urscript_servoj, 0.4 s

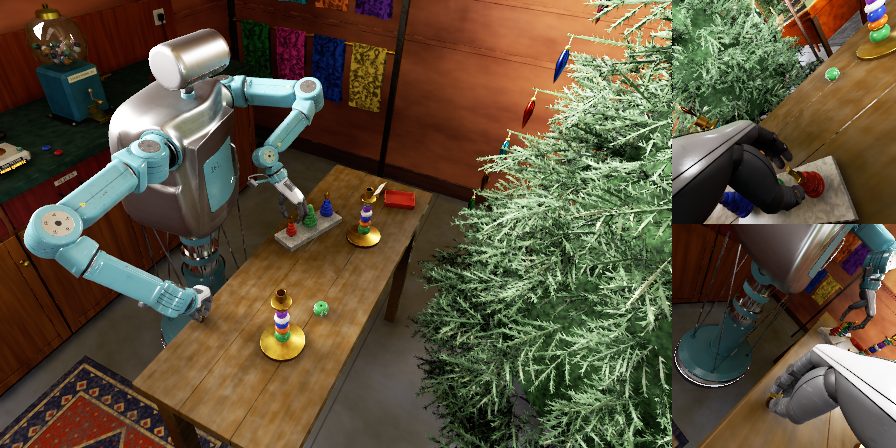R joints 83 102 -116 112 124 -50 -103, 230 -412 26, 0 0 -100, 8 100 0, 2, tips 15 37 124, 24 52 126, 6 55 124. L joints 103 9 -116 124 45 -78 115, 380 -11 107, -1 0 -100, -98 20 1, 35, tips 15 -22 124, 24 -72 125, 6 -71 125. Torso joints 321. Base. Camera 704 -1074 1010, -12 76 -64, 98 21 6
servoj([1.4471, 1.7866, -2.0313, 1.9501, 2.1641, -0.8797, -1.7956]) # right
rq_move(250) # right
set_thumb([0.015, 0.037, 0.124]) # right
set_index([0.024, 0.052, 0.126]) # right
set_middle([0.006, 0.055, 0.124]) # right
servoj([1.8011, 0.1618, -2.0276, 2.1600, 0.7851, -1.3672, 2.0105]) # left
rq_move(163) # left
set_thumb([0.015, -0.022, 0.124]) # left
set_index([0.024, -0.072, 0.125]) # left
set_middle([0.006, -0.071, 0.125]) # left
set_torso([0.321])
set_base([0.000, 0.000, 0.0000])

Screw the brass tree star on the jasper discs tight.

servoj([1.4474, 1.7888, -2.0289, 1.9531, 2.1620, -0.8814, -1.7924]) # right
rq_move(255) # right
set_thumb([0.017, 0.047, 0.121]) # right
set_index([0.022, 0.046, 0.124]) # right
set_middle([0.006, 0.052, 0.122]) # right
servoj([1.5825, -0.0568, -1.8154, 1.8477, 1.0894, -1.9451, 2.6107]) # left
set_thumb([0.015, -0.021, 0.124]) # left
set_middle([0.007, -0.071, 0.125]) # left
set_base([0.000, 0.000, 0.0001])
